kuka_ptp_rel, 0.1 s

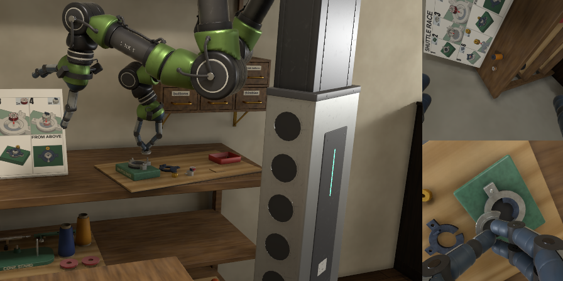R joints -18 20 60 -17 -109 -30, 519 -106 106, 8 8 -99, 69 72 11, 0, tips 0 -5 145, 12 7 147, -12 5 146. L joints 18 -17 130 3 -104 -17, 452 300 310, 76 0 -64, -64 0 -76, 126, tips 0 75 145, 12 -74 147, -12 -74 147. Torso joints 815. Base. Camera -605 1053 512, 58 -78 -23, -80 -60 5

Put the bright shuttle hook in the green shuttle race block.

R: PTP_REL {A1 -1.08, A2 0.17, A3 -1.26, A4 -3.03, A5 4.41, A6 -6.17}
R: GRIP(0.5)
L: PTP_REL {A1 -0.02, A2 -0.06, A3 0.07, A4 -0.01, A5 0.01, A6 0.01}
